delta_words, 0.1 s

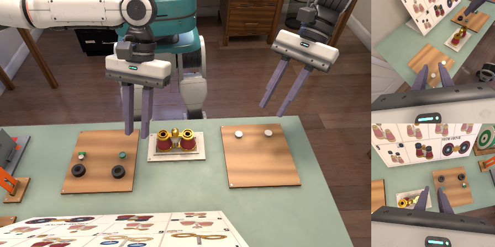R -127 454 365, -13 90 -42, -96 0 29, 29. L 196 442 419, -41 79 -46, -75 0 66, 34. Base. Camera 559, -2 76 65, 100 3 0

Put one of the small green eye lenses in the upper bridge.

R left 25 down 1 near 6 tipnear 7 ccw 14 tipleft 1 L right 0
